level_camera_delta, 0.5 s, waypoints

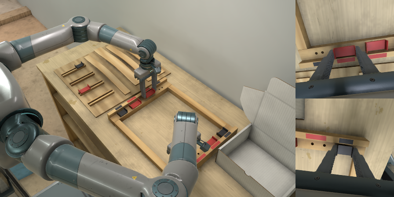R 90 973 578, 0 100 0, -76 -1 -65, 44. L -41 972 994, -1 100 0, -76 -1 -66, 59. Base. Camera 1033, -3 72 70, 100 5 0

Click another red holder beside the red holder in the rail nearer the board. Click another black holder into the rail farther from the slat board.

R500509500500500500490 L500509500500500500490 B500500500
